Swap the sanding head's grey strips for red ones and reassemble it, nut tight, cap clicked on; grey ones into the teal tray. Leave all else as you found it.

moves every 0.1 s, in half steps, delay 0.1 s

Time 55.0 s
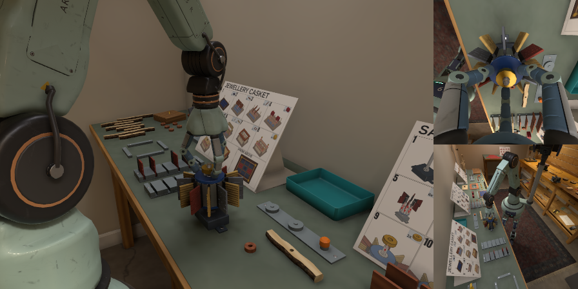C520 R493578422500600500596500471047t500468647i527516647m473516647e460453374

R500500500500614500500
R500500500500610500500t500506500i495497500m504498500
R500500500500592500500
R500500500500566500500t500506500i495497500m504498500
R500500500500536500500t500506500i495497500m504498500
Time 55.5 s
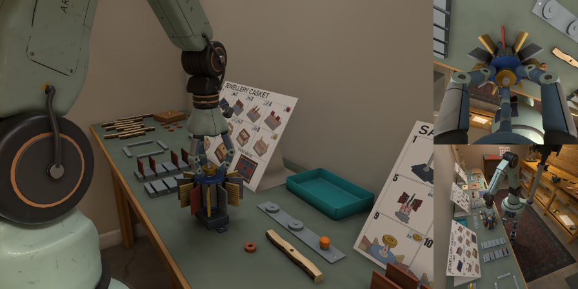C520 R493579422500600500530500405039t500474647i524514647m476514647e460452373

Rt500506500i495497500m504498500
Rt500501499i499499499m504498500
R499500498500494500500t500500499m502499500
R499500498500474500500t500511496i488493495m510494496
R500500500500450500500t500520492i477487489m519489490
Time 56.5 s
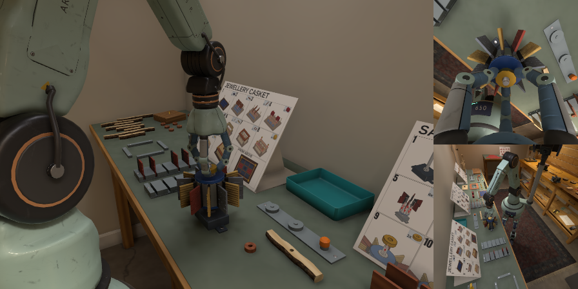C520 R493579422500600500590500456030t500478647i520513647m480512646e460452373

R500498500500382500500t500523488i474481483m524485485
R500498500500384500500
R500498500500384500500
R500498500500384500500
R500498500500384500500
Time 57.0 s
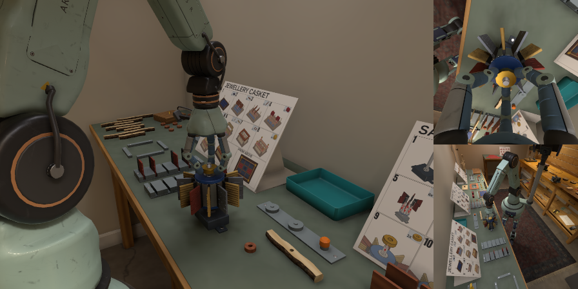C520 R493578422500600500580500560030t500478647i520513647m481512646e460452373

R500498500499384498500
R500498500499384498500
R500498500500386500500t500523489i475480483
R500498500500386500500
R500498500500382500500
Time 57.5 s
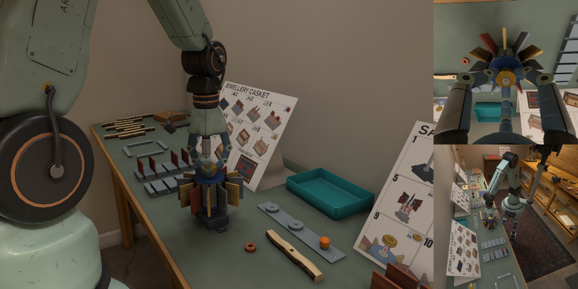C520 R493578422500600500483500599030t500478647i520513647m481512646e460452373

R497498499500384500500
R499498498500386500500
R499498498500382500500
R499498498500382500500
R499498498502384499500i476479484
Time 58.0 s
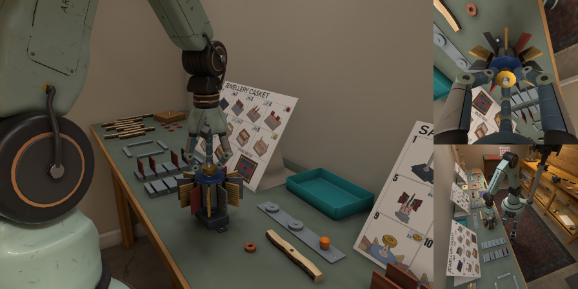C520 R493578422500600500404500529030t500478647i520513647m480512646e460453374

R499498498502384499500
R499498498500388500500t500518492i480485489m519488489
R500500500500408500500t500506498i493494497m507496497
R500500500500434500500t500499500i501501500m499501500
R499500498500464500500t500497500i503502500m497502500
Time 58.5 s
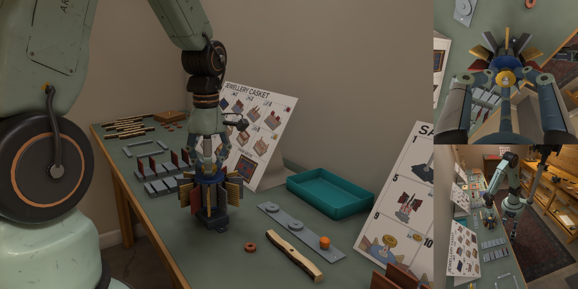C520 R493578422500600500422500438031t500477647i520513647m480512646e460452373

Rt500496500i504502500m496503500
R500500500t500492499i507503499m493504500
Ri505502499m495503500
Rt500496500i503501500
Rm499500500
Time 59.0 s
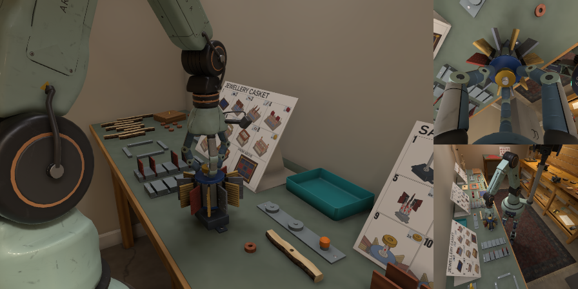C520 R493578422500600500428500430047t500468646i527516646m473516646e460452373

R500500500500504500500t500501500
R500500500500524500500i500499500
R500500500500550500500
R500500500500582500500
R500500500500604500500
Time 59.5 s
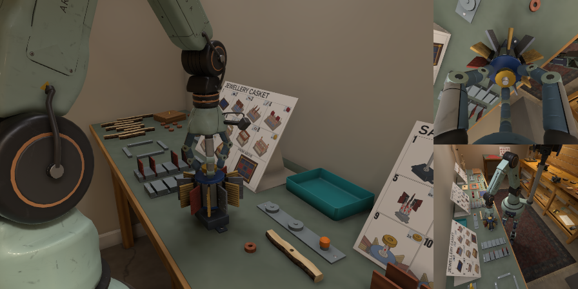C520 R493578422500600500412500452047t500468647i527516647m473516646e460452373

R500500500500612500500
R500500500500616500500
R500500500500616500500
R500500500500616500500
R500500500500616500500
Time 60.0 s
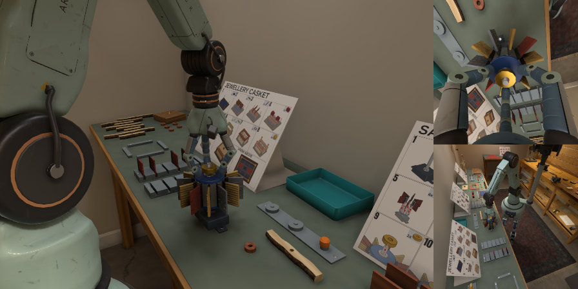C520 R493578422500600500416500555047t500468647i528516647m473516646e460452373

R500500500501616502500
R500500500501616502500
R500500500500616500500
R500500500500618500500
R500500500500616500500
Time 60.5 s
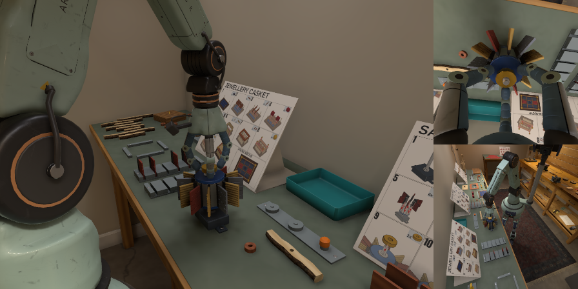C520 R493578422500600500510500599047t500468647i528516647m473516646e460452373

R500500500501616502500
R500500500501616502500
R500500500500618500500
R500500500500614500500
R500500500500614500500
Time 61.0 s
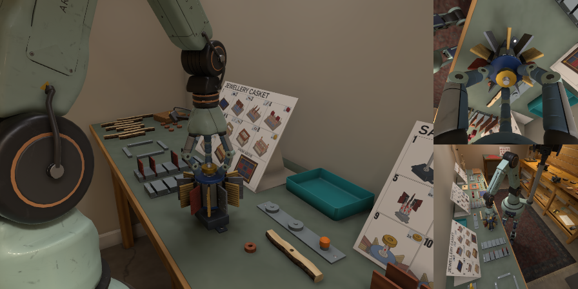C520 R493578422500600500594500535047t500468647i528516647m473516646e460452373

R500500500500616500500
R500500500500614500500
R500500500500616500500
R500500500500616500500
R500500500500614500500t500505500i496498500m504498500
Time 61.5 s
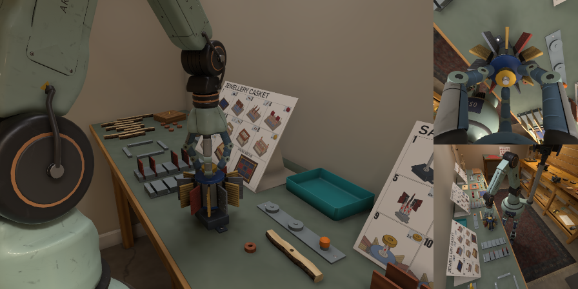C520 R493578422500600499575500433047t500468647i528516647m473516646e460452373

R500500500500592500500
R500500500500564500500t500505500i496498500
R500500500500534500500t500505500i496497500m504498500
R500500500500512500500t500502500i496497500m504498500
Rt500499500i496497500m504498500
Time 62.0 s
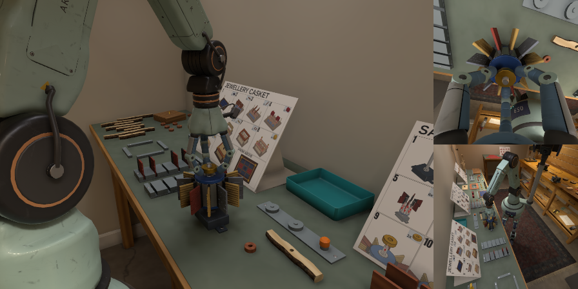C520 R493578422500600499521500402036t500474647i522513647m477513646e460452373

R500500500500496500500i499500500m504498501
R500500500500474500500t500502499i498499499m500499500
R500500500502450499500t500511496i488494494m510494495
R500500500502420499500t500517494i481489490m518490490
R500500500500396500500t500513495i483489492m517492492
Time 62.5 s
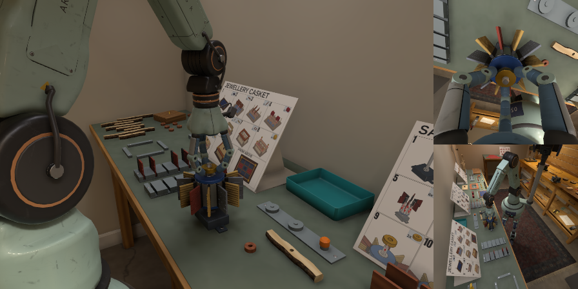C520 R493578422500600500546500411031t500476646i520513646m479510646e460452373

R500498500500386500500t500514494i482487490m519492490
R500498500500384500500t500516493i479486488m522491488
R500498500500384500500t500518492i477484486m524490487
R500498500500384500500t500520491i474483484m527489485
R500498500500384500500
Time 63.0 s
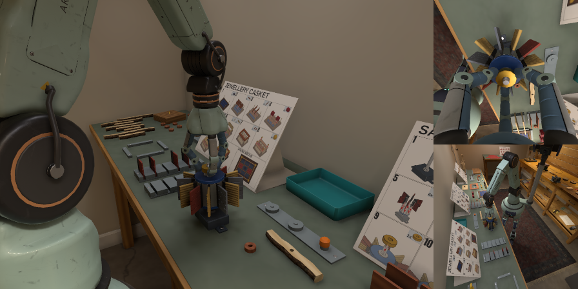C520 R493578422500600500600500498030t500477646i519513646m480510646e460452373

R500498500499384498500
R500498500500382500500i475482484
R498498501500384500500
R498498501500384500500
R498498501500384500500
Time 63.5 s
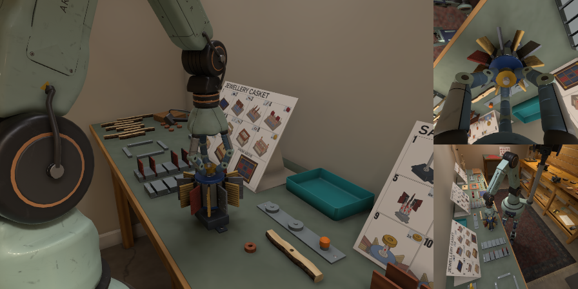C520 R493578422500600500547500588029t500478646i519513646m480510646e460452373

R498498501500382500500m528490485
R498498501500384500500
R498498501500384500500
R497498499500384500500
R497498499500384500500
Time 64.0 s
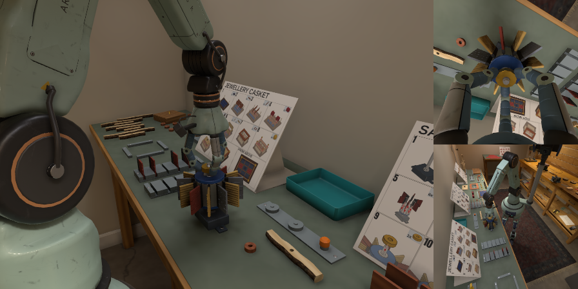C520 R493578422500600500443500582029t500478646i519513646m480510646e460452373

R497498499500384500500
R497498499500382500500
R497498499500384500500m528491485
R499498498500384500500
R498498496500388500500t500515494i480486489m521492490
